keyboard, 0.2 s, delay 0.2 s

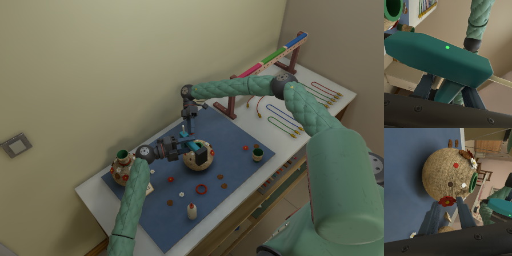R -45 1162 1000, 4 51 -86, 37 -80 -46, 31. L -34 1022 810, 96 0 27, -4 -99 14, 47. Base. Camera 2083, -3 75 66, 100 4 0

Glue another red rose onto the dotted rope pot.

R> a1 s1 x1 L> x1
